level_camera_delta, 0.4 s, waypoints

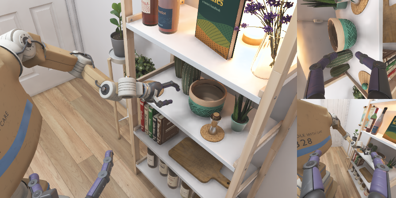R -150 426 287, -23 16 96, 96 -15 25, 126, tips 0 -74 146, 0 74 147. L 97 703 825, 77 50 41, -45 87 -22, 45, tips 0 31 146, 0 -31 146. Camera 826, -1 66 75, 100 1 0

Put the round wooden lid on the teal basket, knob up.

R500500500500500500500 L434524569443457452501t500500500i500500500
